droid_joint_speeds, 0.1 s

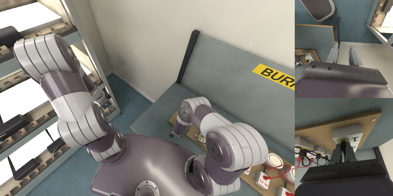R joints -26 21 89 76 48 -45 7, 373 -168 73, 58 -30 -75, 46 89 0, 18. L joints 42 4 29 127 36 20 -110, 286 330 264, 17 -12 -98, 57 82 0, 36. Torso joints 830. Base. Camera 8 19 892, 52 14 -84, 25 -97 0

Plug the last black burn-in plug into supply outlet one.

[0.00, 0.44, -0.38, 0.13, -0.14, -0.13, 0.20, 1.00, -0.01, 0.02, 0.02, -0.02, 0.02, -0.01, -0.01, 0.62, 0.005, 0.000, 0.000, 0.00]
